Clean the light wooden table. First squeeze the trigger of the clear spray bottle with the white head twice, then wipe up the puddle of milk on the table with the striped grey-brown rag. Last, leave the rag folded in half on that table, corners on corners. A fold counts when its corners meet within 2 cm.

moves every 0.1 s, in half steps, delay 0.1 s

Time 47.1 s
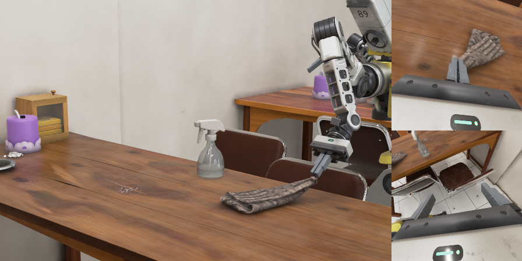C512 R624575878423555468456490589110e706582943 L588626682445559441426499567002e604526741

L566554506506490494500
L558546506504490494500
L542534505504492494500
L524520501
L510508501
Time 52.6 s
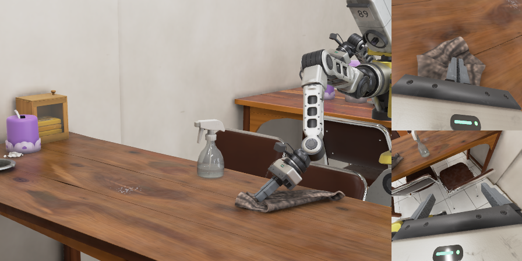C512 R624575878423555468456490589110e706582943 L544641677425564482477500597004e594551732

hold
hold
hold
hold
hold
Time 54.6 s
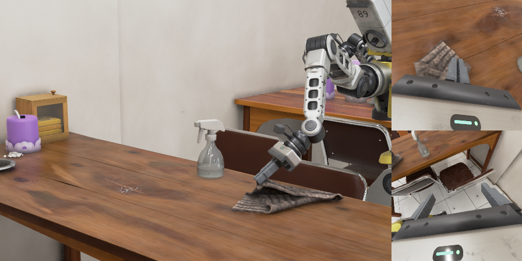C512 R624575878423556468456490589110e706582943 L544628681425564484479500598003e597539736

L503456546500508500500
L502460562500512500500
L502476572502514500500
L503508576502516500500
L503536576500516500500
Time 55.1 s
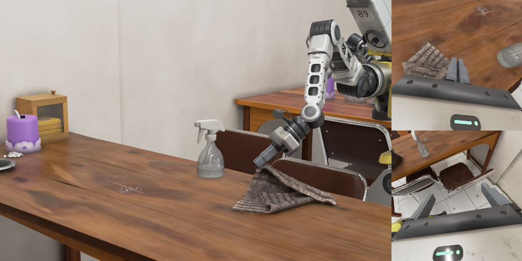C512 R624575878423556468456490589110e706582943 L545620696424564491488500599003e601528742

L504552572500516500500
L502554564502514500500
L501550548502510500500
L502544534500506500500
L501534520500504500500
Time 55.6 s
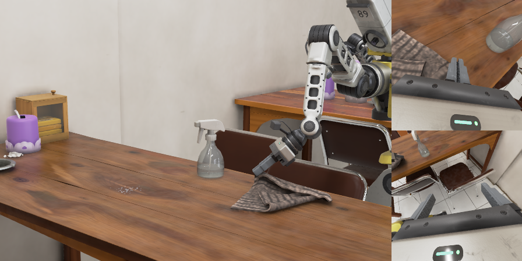C512 R624575878423555468456490589110e706582943 L545632711423564500499499600003e600531740

L501526512500504500500
L502514506
L500504502
hold
hold
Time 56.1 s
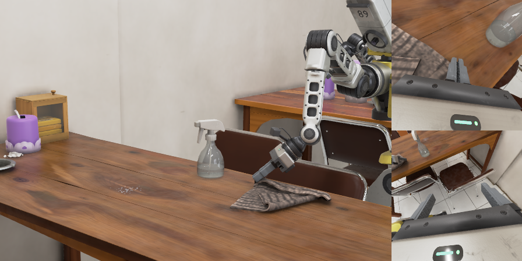C512 R624575878423555468456490589110e706582943 L546637715423564501501500600003e598535738

hold
hold
hold
L500496500500500500531
L500494500
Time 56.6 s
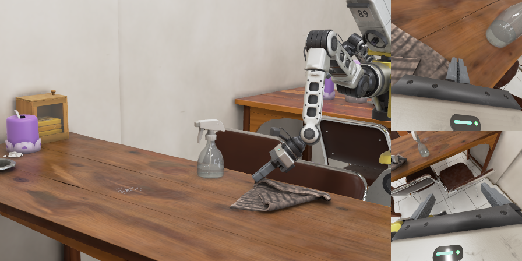C512 R624575878423555468456490589110e706582943 L546637715423564501501500600003e598535738

L500492500
L500492500
L500484502500498500500
L502472504500496500500
L504460500500492500500
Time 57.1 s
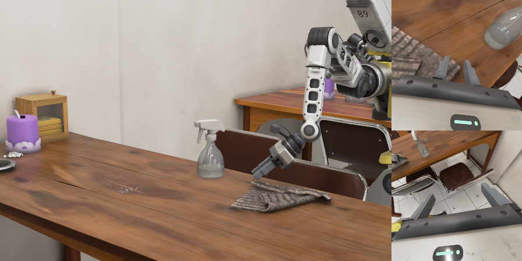C512 R624575878423556468456490589110e706582943 L546634715423564500500500600034e599532739

L506454494500486500500e512460529
L507462478500476500500
L508476462500470500500
L511488449500466500500
L514494443500462500500
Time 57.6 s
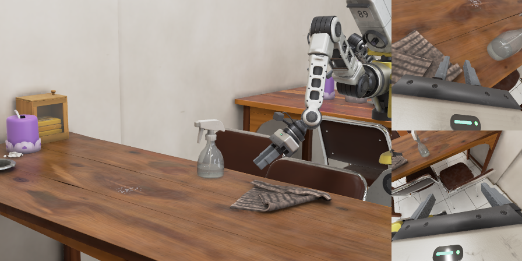C512 R624575878423555468456490589110e706582943 L547625711424564488484500599034e602524744

L514500439500460500500
L514506439500462500500
L516518439500464500500
L516528443500468500500
L513530455500476498500
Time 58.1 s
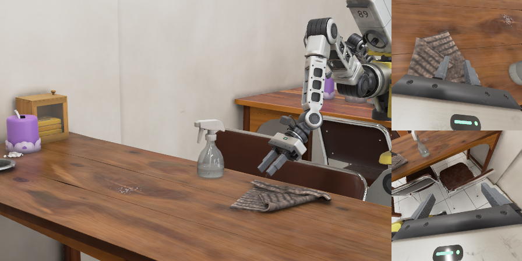C512 R624575878423555468456490589110e706582943 L551627693434564461449499586034e599526745

L510522471500484500500
L505510486
L502502496498498500500
hold
hold
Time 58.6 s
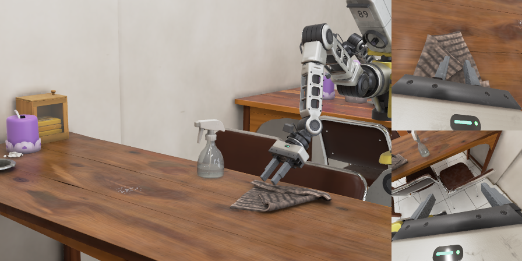C512 R624575878423555468456490589110e706582943 L553631688438564455441500580034e596531743

L498510500
L496520498
L494532496
L494538496
L496534498
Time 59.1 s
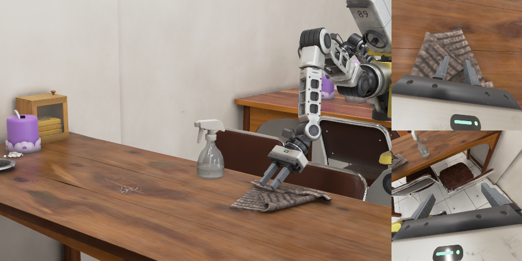C512 R624575878423555468456490589110e706582943 L552636687438564455441500581034e594534742

L498524500
L500518500
L500516500
hold
hold
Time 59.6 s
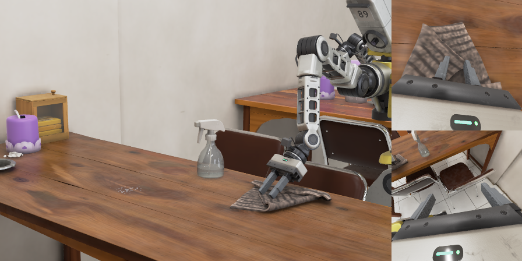C512 R624575878423555468456490589110e706582943 L552641687438564454441500581034e592540740

L502504500502500498490
L502504500502500498490
L502504502500500500490
L500504502500500500490
L500504502500500498490
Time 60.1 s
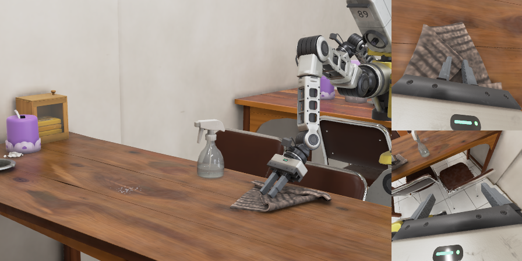C512 R624575878423555468456490589110e706582943 L552641687438564455441500581025e592540740

L500504500502500498492
L502504500502500500493
L502504500502500500495
hold
hold
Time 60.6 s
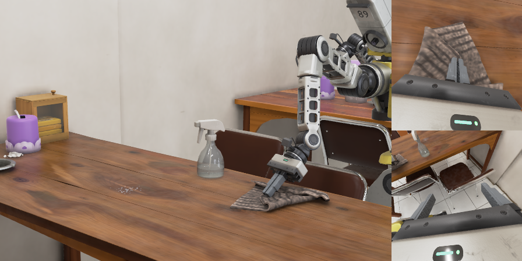C512 R624575878423555468456490589110e706582943 L552641687438564455441499581003e592540740

L500504502
hold
hold
L502492498
L506476492
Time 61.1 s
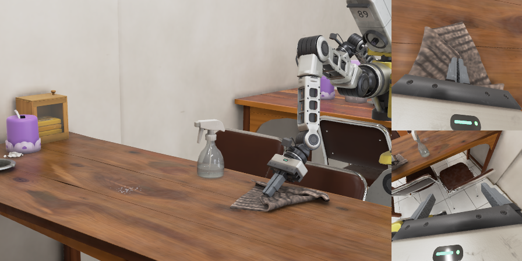C512 R624575878423555468456490589110e706582943 L552641687438564455441500581003e592540740

L513448481
L520426469e529448514
L531416452e542448507
L540422438e554458495
L551436427500498500500e559474484
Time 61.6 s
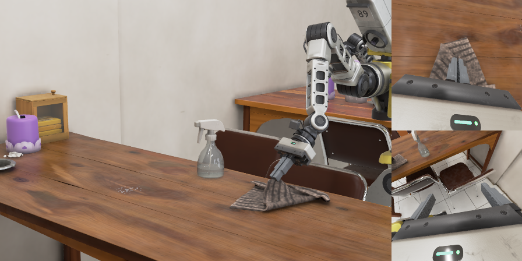C512 R624575878423555468456490589110e706582943 L557625679438565455441499581003e599530742

L555454421498496500500e552492475
L555492417e530520464
L555530419500496500500
L549558427
L542566436
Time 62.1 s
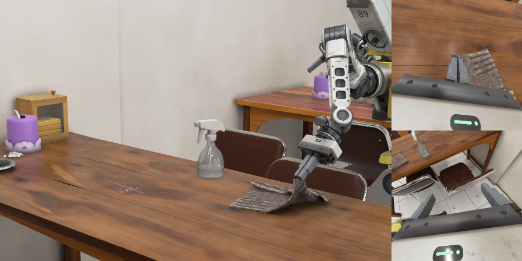C512 R624575878423555468456490589110e706582943 L572622657439564454439499579003e609531733

L531556456
L518540471e520540473
L513530479e564520468
L513528481e582518467
L513526483500498500500e568522474
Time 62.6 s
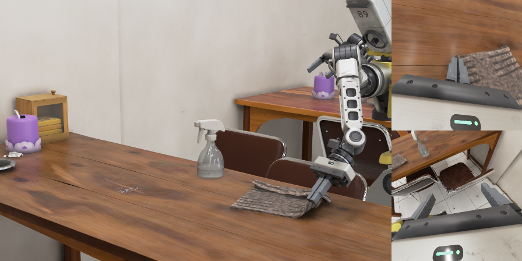C512 R624575878423555468456490589110e706582943 L578634648439564453439499579003e615545723

L506516492e537514486
L502504498
hold
L500500500
L500500500500500500529
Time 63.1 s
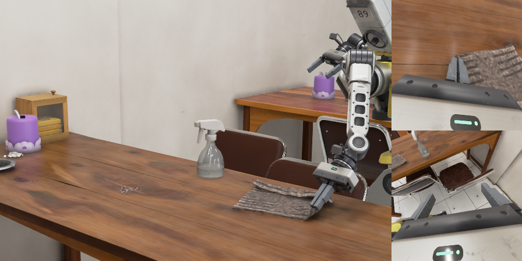C512 R624575878423555468456490589110e706582943 L579637646440564453438500578003e624548719

L500498500
L500494500
L500492500
L500490500
L502484500
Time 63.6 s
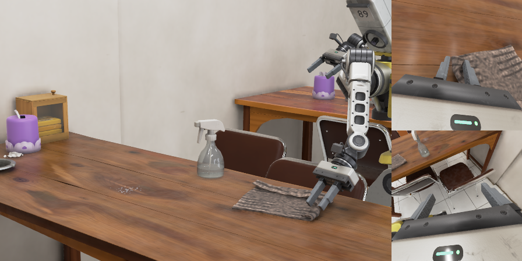C512 R624575878423555468456490589110e706582943 L579635646440564453438500578032e624548720

L504472498500498500500
L504454502500494500500
L501444510500492500500
L488456533500492500500
L472478560500494500500
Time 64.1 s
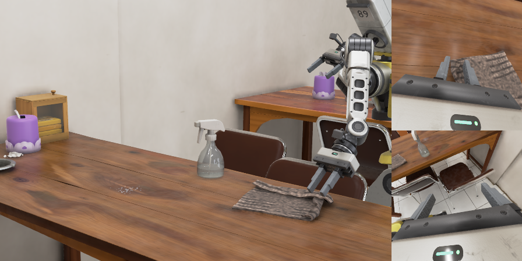C512 R624575878423555468456490589110e706582943 L580625647442564450435500576032e624540723

L457490586500494500500
L452494597500492500500
L452496599500490500500
L454498599500490500500
L454496599500490500500
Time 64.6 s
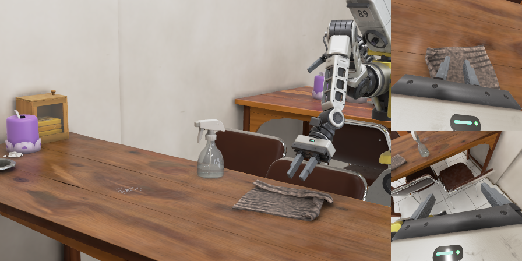C512 R624575878423556468456490589110e706582943 L568623671446564446429500571032e613527735

L452496599500492500500
L452496597500492500500e431484582
L452500595502490500500e435490586
L457516588502490502500
L464532572500492502500
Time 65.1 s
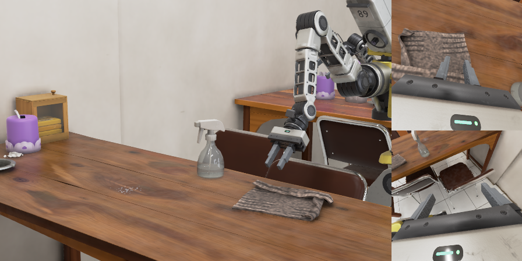C512 R624575878423555468456490589110e706582943 L556622697451565441423500564032e594521757

L475536549500494500500
L484528527
L493512512
L498504504
hold
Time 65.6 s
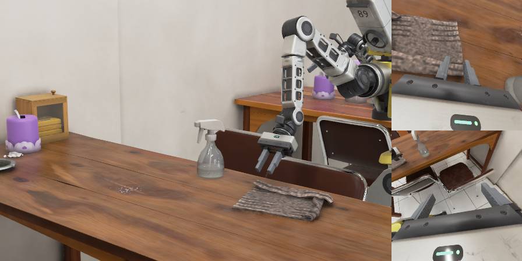C512 R624575878423555468456490589110e706582943 L552629707453564439421500561032e584526765

hold
L498512498502498498500
L496524496
L494536496504498498500
L496540496504498498500
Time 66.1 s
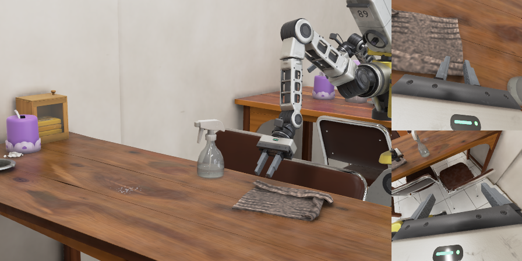C512 R624575878423555468456490589110e706582943 L551632707454565440420500561032e583528764

L498536498
L498530498
L500524498
L500520500
L500512500
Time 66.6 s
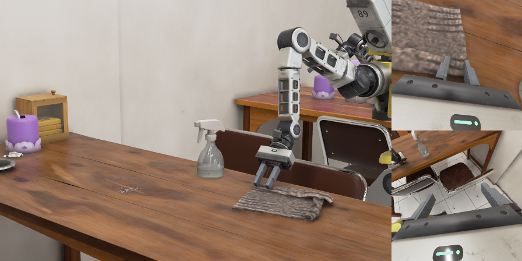C512 R624575878423555468456490589110e706582943 L551641706455567441420500560032e580535760

hold
hold
L500504500502500498490
L500504500502500498490
L500504500500500498490
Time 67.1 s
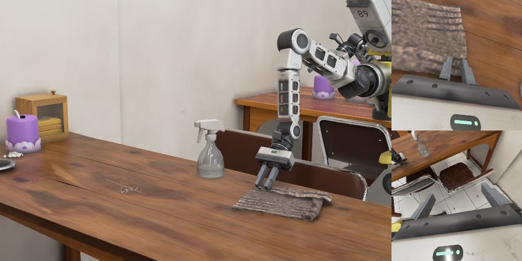C512 R624575878423555468456490589110e706582943 L550641706455567441420500560022e580536759

L500504500500500500490
L500504500500500500494
L500504500502500500494
hold
hold
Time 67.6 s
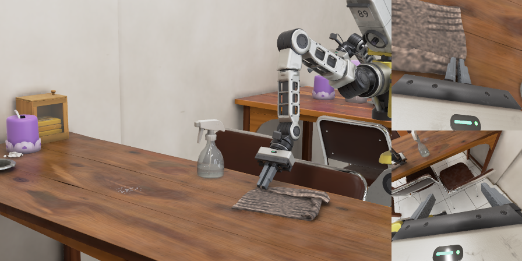C512 R624575878423555468456490589110e706582943 L550641706455567440420499560007e580536759

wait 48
L498494496
L496482492500498498500
L491464481500496500500
L486448471500496500500
L480444461500496500500
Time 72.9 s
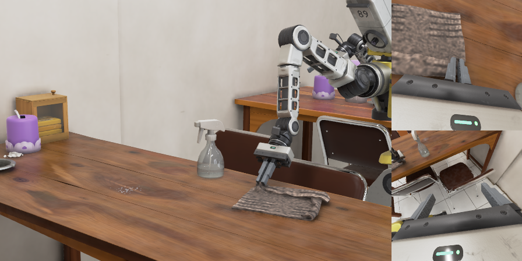C512 R624575878423556468456490589110e706582943 L549637704456567440419500559007e581533761

L481452455498494502500
L484466463
L489480475498496500500
L495490488498498500500
hold
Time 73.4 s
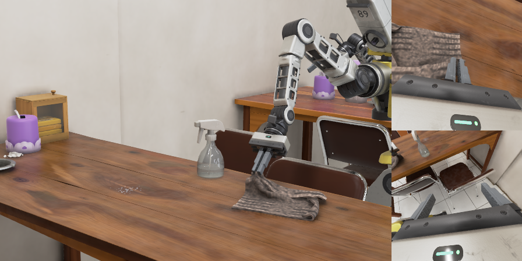C512 R624575878423555468456490589110e706582943 L545626694458566437417500555007e584528762

hold
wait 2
L504506506
L507512516500502500500
L512524529502504500500
L518534539502504498500
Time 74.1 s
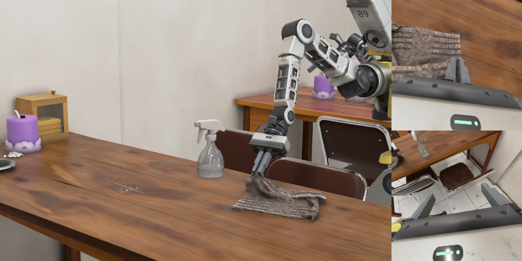C512 R624575878423555468456490589110e706582943 L546627696458566438417500556007e584528762

L520542541502504498500e484518505
L518544537502504498500
L514540529502504500500
L509532519
L505526508500502500500
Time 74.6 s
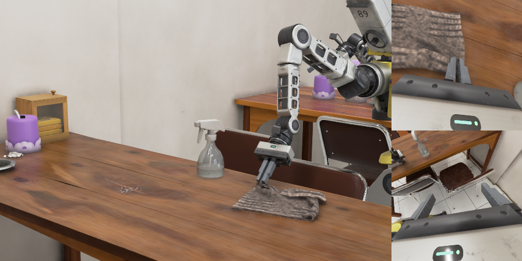C512 R624575878423556468456490589110e706582943 L550638705456567440419500559007e581533762

L500518504
L500510500
hold
hold
L500502500500500500500
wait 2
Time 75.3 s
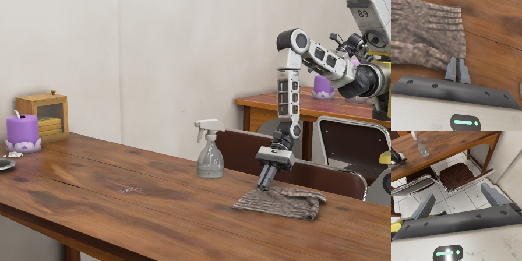C512 R624575878423555468456490589110e706582943 L551641706455566440420500560007e579536760

hold
L500502500500500500523
hold
hold
L500502500502500498500
hold
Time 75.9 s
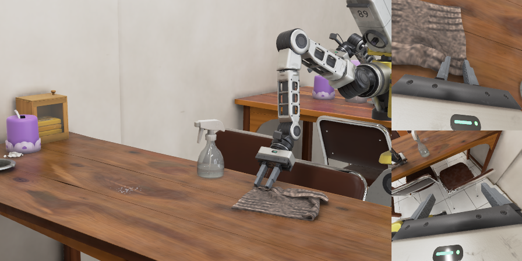C512 R624575878423555468456490589110e706582943 L551641706455566440420500560029e579536760

hold
L495502492500498500500
L489504481500496500500
L484506471500494498500
L480506465500494498500
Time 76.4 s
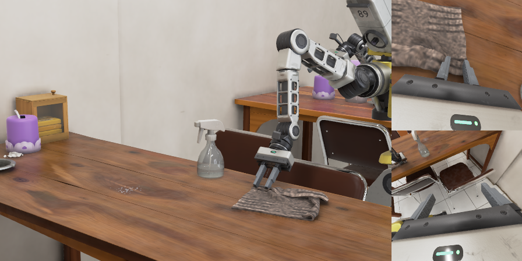C512 R624575878423555468456490589110e706582943 L550641705456567440419500559029e579536760

L482506469502494498500
L487506475
L493506484500498500500
L496506492500498500500
hold
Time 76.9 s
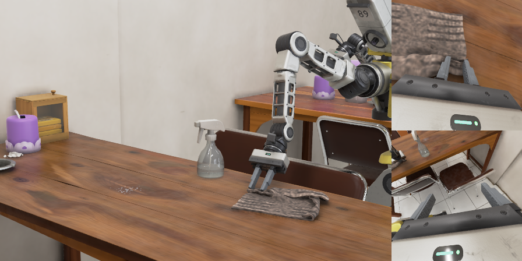C512 R624575878423555468456490589110e706582943 L546641698459567438417500556029e578538759

hold
L504506508
L509506519500502500500
L516506533500506498500
L522506541502506498500
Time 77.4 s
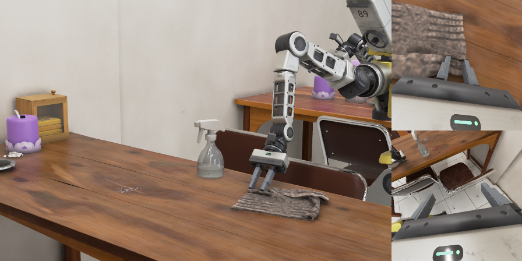C512 R624575878423555468456490589110e706582943 L546641699458566438417500556029e578538759

L520506539502506498500
L514504529502506498500
L509496519502508498500
L504484508502510500500
L500466502500518500500
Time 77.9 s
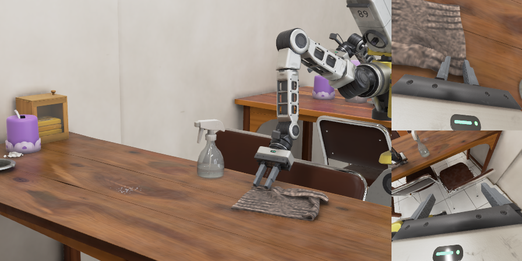C512 R624575878423555468456490589110e706582943 L550641707455567441421500561030e579535761

L498454502500526500500
L498460502500532500500
L498474502500536500500
L498488500500538502500e534490464
L496494502500540502500e528498464
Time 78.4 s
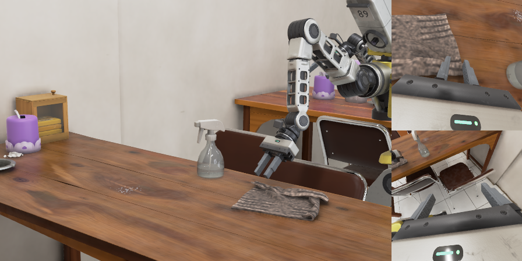C512 R624575878423555468456490589110e706582943 L550632708442567453438500578030e589527756

L496498504500540502500
L498498504500538502500
L498500504500538500500
L498500504500540500500
L498498504500540502500
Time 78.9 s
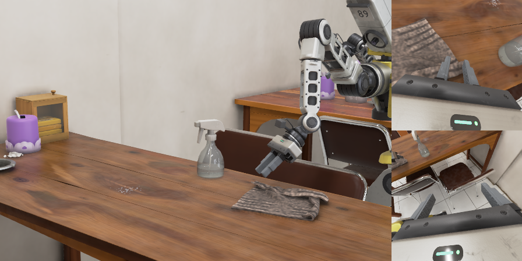C512 R624575878423555468456490589110e706582943 L549631709429566477469500595030e596527747

L500498504500538502500
L502498504500538500500
L502500504500538500500
L502500504500538500500
L502498504500538502500
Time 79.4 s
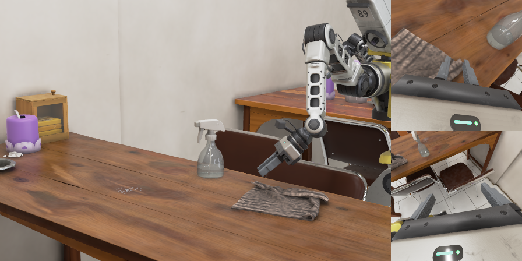C512 R624575878423555468456490589110e706582943 L549631710424565503504500600030e597531742

L502498502500536502500
L502498502500532502500
L502500502500524500500
L500500502500514500500
L500500502500506500500
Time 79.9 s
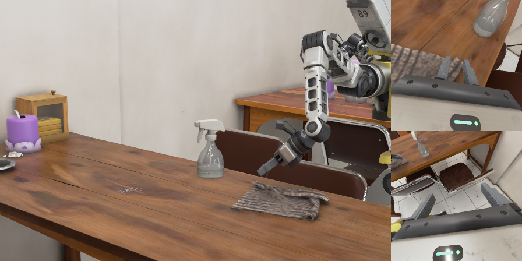C512 R624575878423555468456490589110e706582943 L550630710428565526534500594030e595537739

hold
hold
L500496500500500500526
hold
L496502502500502500500
